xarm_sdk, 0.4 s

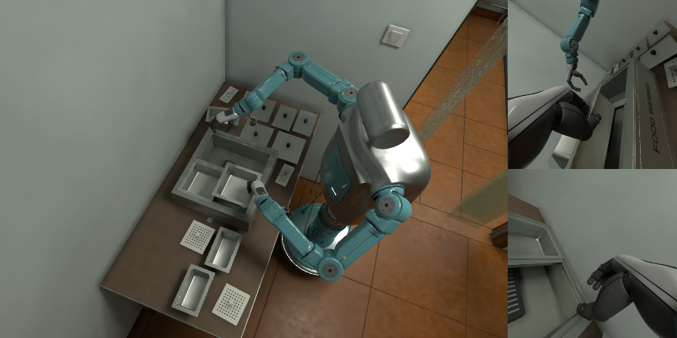R 580 -335 207, 21 0 -98, 98 0 21, 39, tips 15 20 124, 21 74 126, 4 74 125. L 483 -9 183, 24 -32 -91, -11 93 -36, 0, tips 26 -54 115, 17 -60 123, 4 -48 116. Base. Camera 663 600 1426, -14 -50 -86, -98 16 7
right.set_servo_cartesian([580.2, -334.7, 206.6, 168.0, 0.0, 90.3])
right.set_gripper_position(347)
right.move_thumb(15.2, 19.8, 124.4)
right.move_index(21.4, 73.9, 125.5)
right.move_middle(4.0, 74.0, 125.4)
left.set_servo_cartesian([483.2, -9.0, 182.9, -158.6, 10.8, -169.0])
left.set_gripper_position(0)
left.move_thumb(26.0, -53.8, 115.2)
left.move_index(16.9, -60.4, 123.0)
left.move_middle(4.3, -48.2, 116.3)
base.move(0.0, 0.0, 0.0)

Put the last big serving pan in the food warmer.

right.set_servo_cartesian([579.9, -335.1, 206.6, 168.0, 0.0, 90.3])
right.set_gripper_position(344)
right.move_thumb(15.3, 20.1, 124.4)
right.move_index(21.9, 74.1, 125.5)
right.move_middle(4.1, 74.2, 125.5)
left.set_servo_cartesian([484.0, -8.7, 174.7, -158.3, 11.0, -168.9])
left.move_thumb(15.6, -76.1, 99.0)
left.move_index(20.1, -39.8, 113.5)
left.move_middle(5.7, -36.7, 107.6)
base.move(0.2, 0.1, 0.0)
